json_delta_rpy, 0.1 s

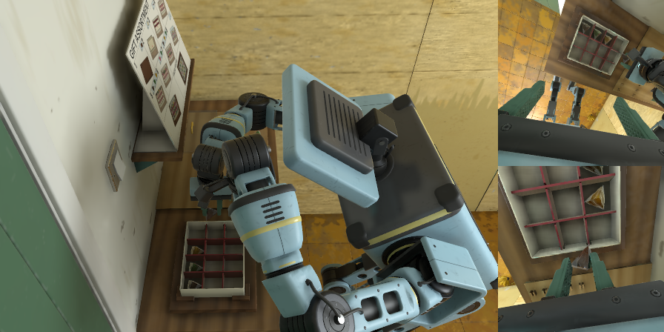R 533 -106 115, 5 0 -100, 100 1 5, 30. L 451 112 372, 3 -16 -99, 11 -98 16, 110. Camera 473 723 1150, -4 -69 -72, -100 7 -1

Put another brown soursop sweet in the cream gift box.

{"right": {"position": {"x": 15.0, "y": 10.7, "z": -6.3}, "rotation": {"roll": -0.1, "pitch": 0.4, "yaw": -1.2}, "grip": 0.23}}
